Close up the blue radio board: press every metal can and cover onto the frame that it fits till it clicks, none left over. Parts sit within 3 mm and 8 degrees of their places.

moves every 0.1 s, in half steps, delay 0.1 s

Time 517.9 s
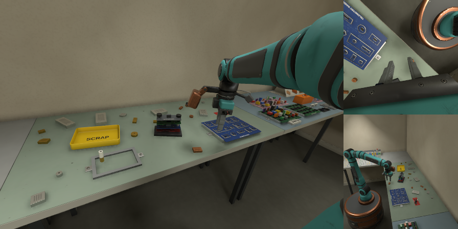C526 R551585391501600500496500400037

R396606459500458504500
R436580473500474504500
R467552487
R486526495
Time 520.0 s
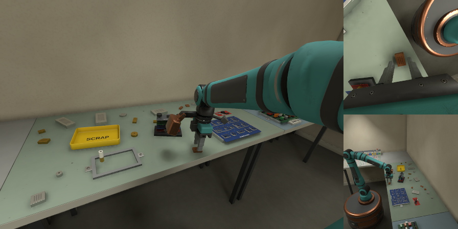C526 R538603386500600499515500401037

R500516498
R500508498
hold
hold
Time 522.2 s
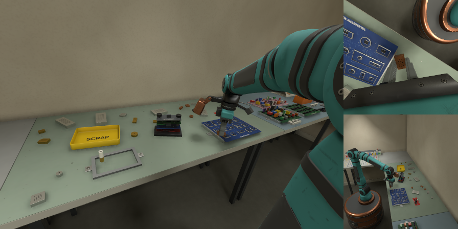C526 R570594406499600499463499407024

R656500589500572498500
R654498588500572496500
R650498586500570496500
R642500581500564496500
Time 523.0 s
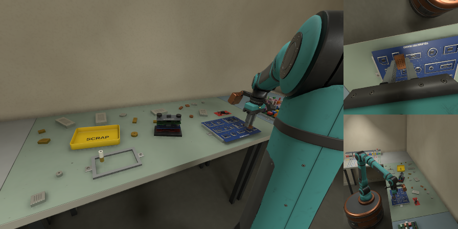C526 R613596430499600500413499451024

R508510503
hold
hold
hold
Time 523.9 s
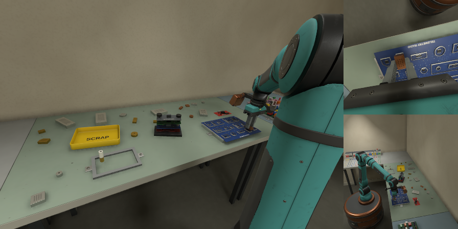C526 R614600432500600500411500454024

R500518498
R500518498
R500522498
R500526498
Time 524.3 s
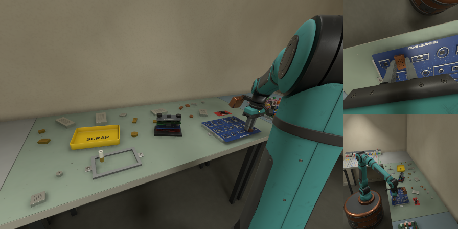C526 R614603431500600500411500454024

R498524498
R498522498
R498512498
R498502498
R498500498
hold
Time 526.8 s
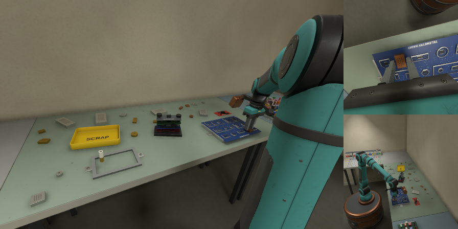C526 R614600432500600500411500455030

R436466532500540500500
R398480550500564500500
R364492566500584500500
R343496574500596500500
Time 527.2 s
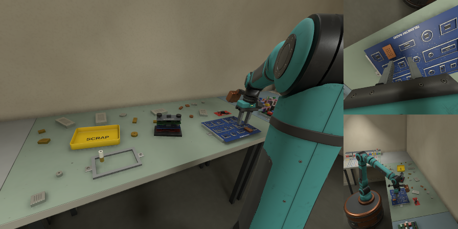C526 R600596439500600500401500483037

R335498579500602500500
R331496581502606500500
R329496581502608500500
R329498581502608502500
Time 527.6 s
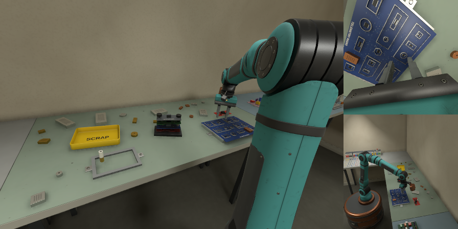C526 R577596451501600499406501533037

R331498581502606502500
R341500578502600502500
R367512563500584500500
R399524546500564500500
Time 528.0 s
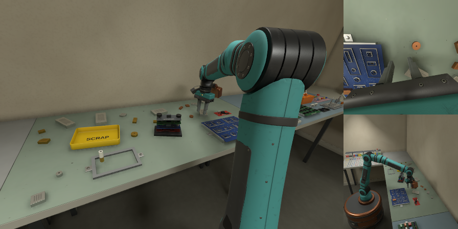C526 R551596464500600500439500579037

R439530528500538500500
R469530513
R490520503502506502500
hold
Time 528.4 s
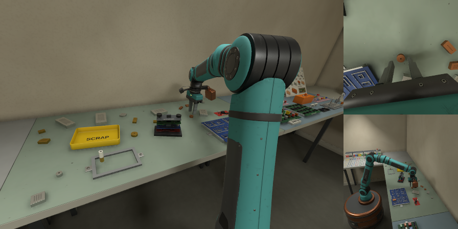C526 R540601469501600499458501591037

hold
hold
R500498498500500500500
hold
R500504498
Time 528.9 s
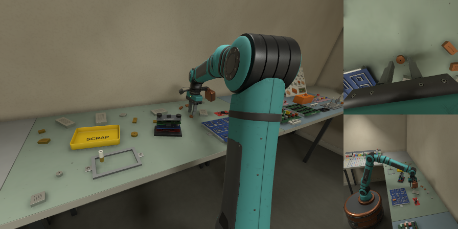C526 R540602469500600500458500591037

R502516496
R502524496
R502522496
R500514498
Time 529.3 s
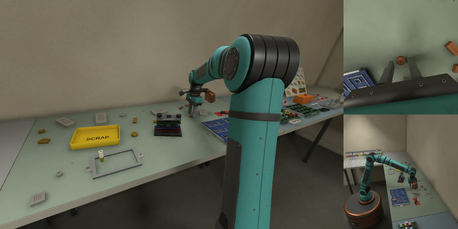C526 R541605469500600500458500591037

hold
hold
R500498498500500500463
hold
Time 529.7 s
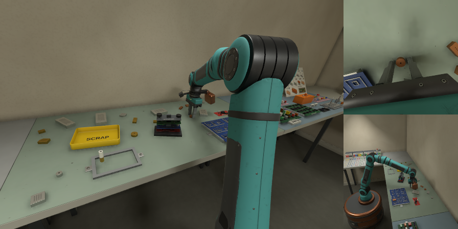C526 R541607469500600500458500591033

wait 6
R498496498
R498496496
hold
hold
hold
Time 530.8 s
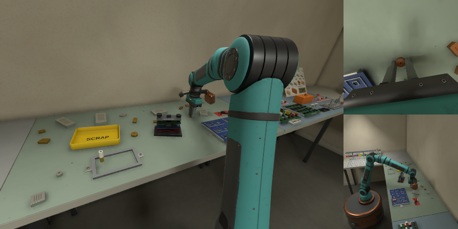C526 R541607469500600500458500591024

R500486498
R500472498500502500500
R509448495500506500500
R520432486500512500500
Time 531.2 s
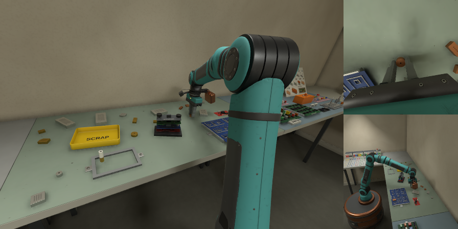C526 R541603469500600500459500591024

R551436469500528500500
R581454452500546500500
R613474437500562500500
R628488429500570498500
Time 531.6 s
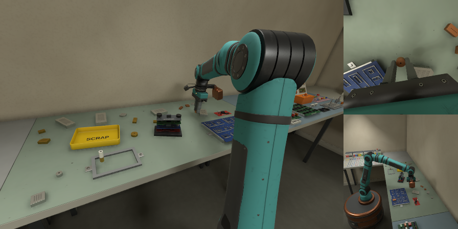C526 R552595463499600500480500598024

R634494426500574498500
R628498427500572498500
R605502439500560498500
R577508456498544498500
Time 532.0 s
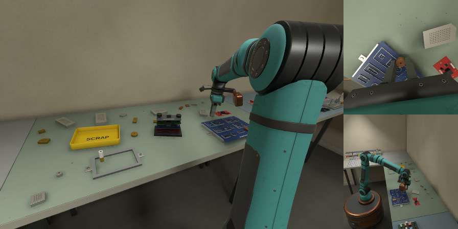C526 R570595453499600500515500599024

R545514473
R522516486498512500500
R507510493500504500500
R502504496
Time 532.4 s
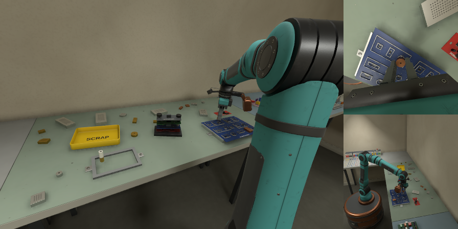C526 R578597448500600499530501595024

hold
R500498498
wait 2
R500504498
R500512498
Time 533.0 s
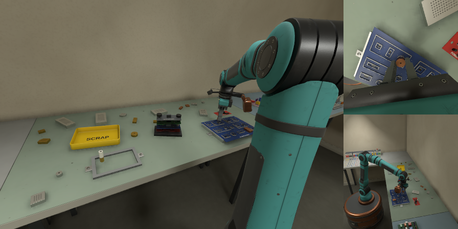C526 R578598448500600500530500595024

R500516498
R500518498
R500516498
R500514498
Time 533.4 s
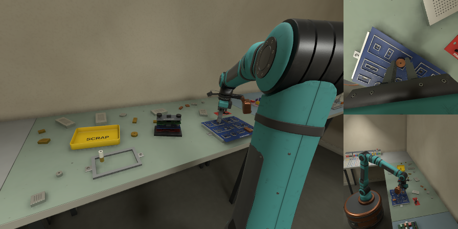C526 R578601448500600500530500595024

R500508498
hold
hold
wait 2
R500498498500500500510
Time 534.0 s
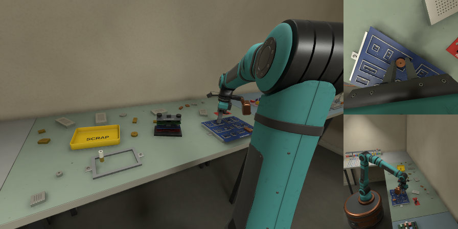C526 R578602448500600500530500595024

R500494498500500500506
R500484498
R500474496
R500476496
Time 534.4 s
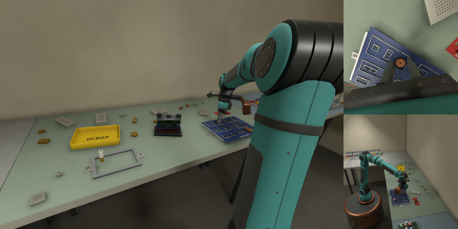C526 R578602449500600499530501595034

R500484498500500500474
R500496498
R498502498
R498508498
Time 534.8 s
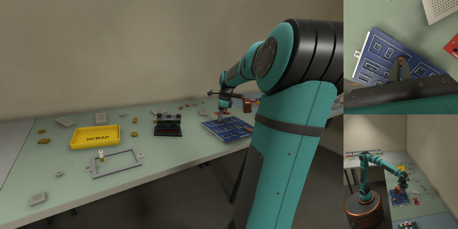C526 R578600448500600499530501595006

R498512498
R500520498
R500524498
R500524498
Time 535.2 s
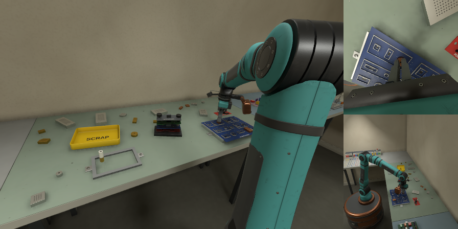C526 R578601448500600500530500595006

R500524498500500500500
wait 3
R500512498
R500498498
R494478503
R482460514500502500540
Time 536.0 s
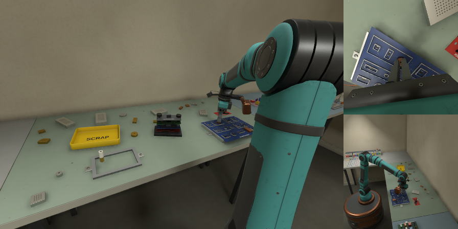C526 R578601448500600500530500595006

R458456540502504500540
R429468565502506500534
R404484589500508500500
R391494603500510500500
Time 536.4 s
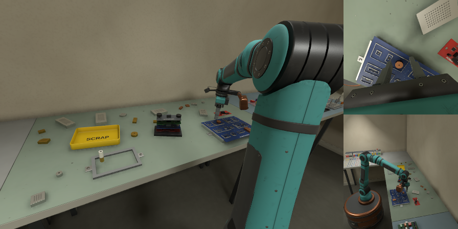C526 R571596456500600500532500595053

R384496611500510500500
R380498612502510500500
R378498614502510500500
R378498614502510502500
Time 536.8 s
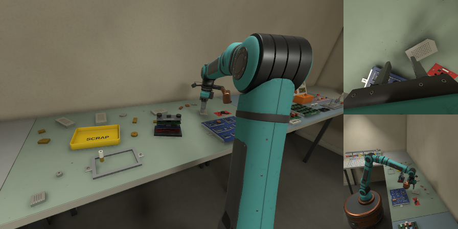C526 R552596474501600500537500593053

R380498612500512502500
R384500607500510502500
R402510590502508500500
R424522569502506500500
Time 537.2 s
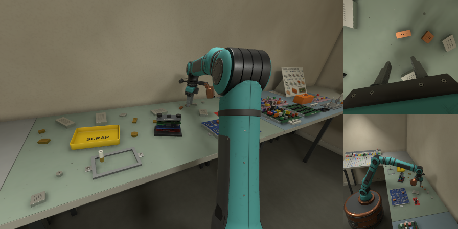C526 R533596492500600499543501590053

R455530542
R478530520
R491522505
hold
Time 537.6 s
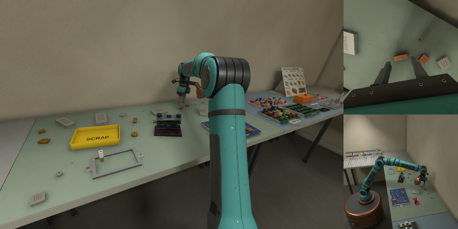C526 R526600500501600500545500589053

hold
R500498498
hold
hold
R502510498500502500500
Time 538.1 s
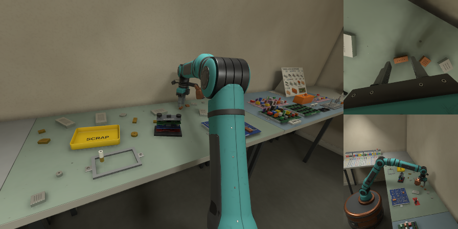C526 R525602500500600500545500589053

R502520498
R502526498
R500520498
R500512498
